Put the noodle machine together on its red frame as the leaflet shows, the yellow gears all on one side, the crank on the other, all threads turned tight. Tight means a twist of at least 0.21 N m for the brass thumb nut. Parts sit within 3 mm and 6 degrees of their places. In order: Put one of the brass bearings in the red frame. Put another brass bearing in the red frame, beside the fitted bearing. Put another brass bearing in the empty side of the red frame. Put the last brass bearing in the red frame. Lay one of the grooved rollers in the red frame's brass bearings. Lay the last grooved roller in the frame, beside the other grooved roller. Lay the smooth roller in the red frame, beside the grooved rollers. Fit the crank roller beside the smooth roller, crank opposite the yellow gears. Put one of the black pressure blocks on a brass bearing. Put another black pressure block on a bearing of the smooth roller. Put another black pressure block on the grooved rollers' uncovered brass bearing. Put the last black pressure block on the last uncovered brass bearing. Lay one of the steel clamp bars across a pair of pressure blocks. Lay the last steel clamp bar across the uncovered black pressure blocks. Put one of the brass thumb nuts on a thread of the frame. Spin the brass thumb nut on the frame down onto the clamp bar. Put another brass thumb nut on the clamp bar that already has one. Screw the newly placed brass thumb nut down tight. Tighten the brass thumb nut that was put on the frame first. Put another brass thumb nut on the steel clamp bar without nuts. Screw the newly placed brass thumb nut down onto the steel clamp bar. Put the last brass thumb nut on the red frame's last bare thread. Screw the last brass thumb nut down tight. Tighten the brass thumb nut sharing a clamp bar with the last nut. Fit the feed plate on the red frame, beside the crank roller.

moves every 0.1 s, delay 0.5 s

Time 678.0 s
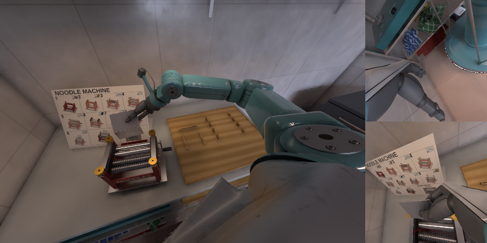C545 R447585333421539453493570571000t515538624i521549625m505551625e559561339 L443690164505589454542457421096t515512623i521394624m504394625e474582125 E459545

hold
R500499502498503497500
R500499504495505495500
R500500504
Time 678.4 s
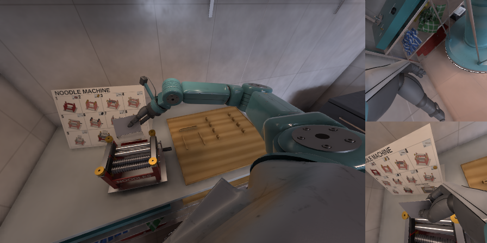C545 R447591333421540453493570571000t515538624i521549625m505551625e559563338 L443690164505589454542457421096t515512623i521394624m504394625e474582125 E459545

hold
R501505500
R500510500500500499500
R500509500
R500506500500500500500
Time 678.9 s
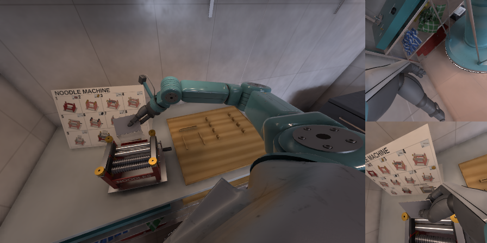C545 R447591334421541455498573568000t515538624i521549625m505551625e558563339 L443690164505589454542457420096t515512623i521394624m504394625e474582125 E459545

R501503498
R501503497
R499503499
R498503502
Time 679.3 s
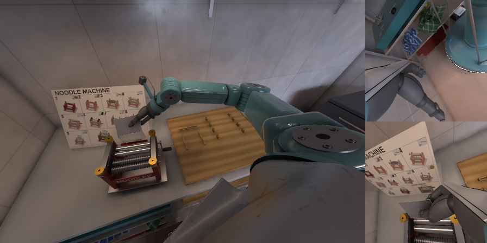C545 R447593335421541455500574568000t515538624i521549625m505551625e558563339 L443690164505589454542457420096t515512623i521394624m504394625e474582126 E459545

R497503501
R496503499
R498505499499500503500
R502507500499500505500
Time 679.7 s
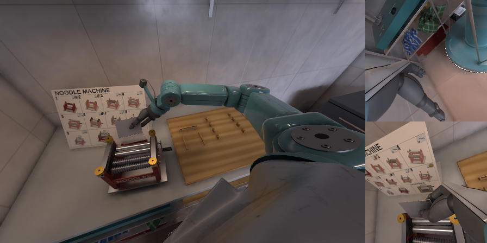C545 R448595334421542455500574568000t515538624i521549625m505551625e558564338 L443690164505589454542457420096t515512623i521394624m504394625e474582125 E459545

R505509501499500506500
R505509501499500506500
R504509501499500505500
R503508500499500503500
